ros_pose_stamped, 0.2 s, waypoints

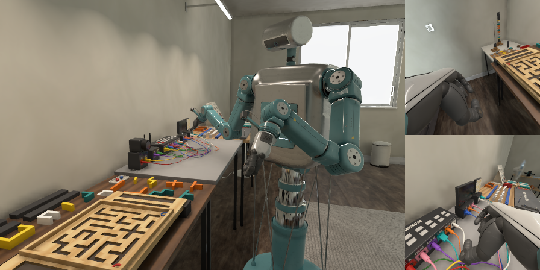R 73 -807 139, 44 -38 -82, -65 -76 0, 27, tips 16 18 107, 16 76 107, 6 44 74. L 540 238 190, 32 -27 -91, -65 -76 0, 10, tips 17 -29 106, 17 -65 108, 7 -44 74. Base. Camera 1048 770 436, -55 -81 -18, -83 56 0
right_pose: {position: {x: 0.0732, y: -0.8069, z: 0.1389}, orientation: {x: 0.894, y: -0.329, z: 0.285, w: 0.106}}
right_gripper: {position: 0.0270}
right_thumb: {thumb_x: 0.0163, thumb_y: 0.0178, thumb_z: 0.1065}
right_index: {index_x: 0.0163, index_y: 0.0759, index_z: 0.1072}
right_middle: {middle_x: 0.0065, middle_y: 0.0436, middle_z: 0.0743}
left_pose: {position: {x: 0.5395, y: 0.2381, z: 0.1900}, orientation: {x: 0.917, y: -0.336, z: 0.204, w: 0.075}}
left_gripper: {position: 0.0096}
left_thumb: {thumb_x: 0.0172, thumb_y: -0.0294, thumb_z: 0.1064}
left_index: {index_x: 0.0175, index_y: -0.0647, index_z: 0.1081}
left_middle: {middle_x: 0.0066, middle_y: -0.0435, middle_z: 0.0743}
base: {forward: 0.0000, left: 0.0000, turn_left: 0.000}

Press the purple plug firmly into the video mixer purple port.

right_pose: {position: {x: 0.0734, y: -0.8067, z: 0.1389}, orientation: {x: 0.894, y: -0.329, z: 0.285, w: 0.106}}
right_gripper: {position: 0.0271}
right_thumb: {thumb_x: 0.0162, thumb_y: 0.0176, thumb_z: 0.1065}
right_index: {index_x: 0.0157, index_y: 0.0755, index_z: 0.1071}
right_middle: {middle_x: 0.0065, middle_y: 0.0436, middle_z: 0.0744}
left_pose: {position: {x: 0.5395, y: 0.2380, z: 0.1900}, orientation: {x: 0.917, y: -0.336, z: 0.204, w: 0.075}}
left_gripper: {position: 0.0095}
left_thumb: {thumb_x: 0.0171, thumb_y: -0.0300, thumb_z: 0.1060}
left_index: {index_x: 0.0174, index_y: -0.0644, index_z: 0.1080}
left_middle: {middle_x: 0.0066, middle_y: -0.0436, middle_z: 0.0744}
